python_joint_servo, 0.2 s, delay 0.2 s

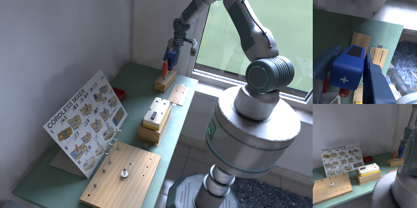R joints 52 53 88 1 39 -127, 410 -482 939, 0 1 -100, -96 26 0, 58. Torso joints 319. Base. Camera 351 767 1661, 8 -75 -66, -97 -20 10
arm.servo_j([0.907, 0.926, 1.543, 0.013, 0.679, -2.220])
arm.gripper.move(0.058)
torso.move(0.319)
base.move(0.000, 0.000, 0.000)

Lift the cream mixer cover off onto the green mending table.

arm.servo_j([0.905, 0.819, 1.555, 0.012, 0.774, -2.217])
